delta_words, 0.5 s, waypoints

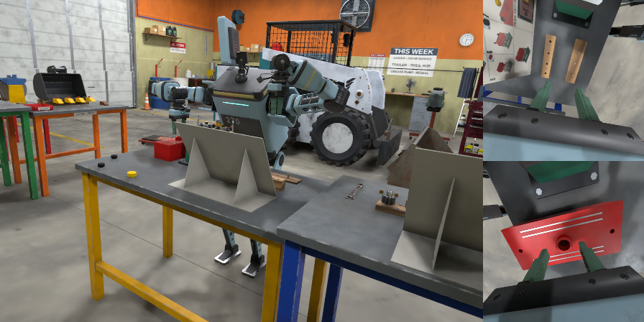R -325 353 1777, 0 100 0, -55 0 -83, 58. L 162 172 1424, 1 100 0, 55 0 84, 46. Base. Camera 1269, 2 27 96, 100 -6 0

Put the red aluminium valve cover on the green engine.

R left 1 down 29 near 1 L right 0
